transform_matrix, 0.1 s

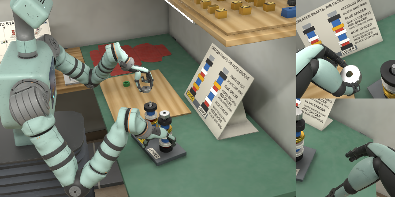R 440 -221 967, 0 34 -94, 100 0 0, 81, tips 13 -10 103, 18 89 104, 3 90 105. L 452 141 1003, 11 -35 -93, -95 -30 0, 22, tips 11 -15 104, 12 -60 105, 5 -38 53. Base. Camera 293 -1304 1765, 10 87 -49, 99 -15 -6
right matrix: 0.005 1.000 0.000 0.440 0.939 -0.005 0.344 -0.221 0.344 -0.001 -0.939 0.967; gripper: 0.081; thumb: 0.013 -0.010 0.103; index: 0.018 0.089 0.104; middle: 0.003 0.090 0.105
left matrix: 0.275 -0.955 0.113 0.452 -0.887 -0.297 -0.352 0.141 0.370 -0.004 -0.929 1.003; gripper: 0.022; thumb: 0.011 -0.015 0.104; index: 0.012 -0.060 0.105; middle: 0.005 -0.038 0.053
base: 0.000 0.000 0.000

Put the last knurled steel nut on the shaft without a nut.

right matrix: 0.005 1.000 0.000 0.440 0.939 -0.004 0.345 -0.221 0.345 -0.001 -0.939 0.967
left matrix: 0.213 -0.973 0.087 0.447 -0.905 -0.230 -0.359 0.109 0.369 -0.003 -0.929 1.014; gripper: 0.006; thumb: 0.013 -0.036 0.099; index: 0.015 -0.040 0.099
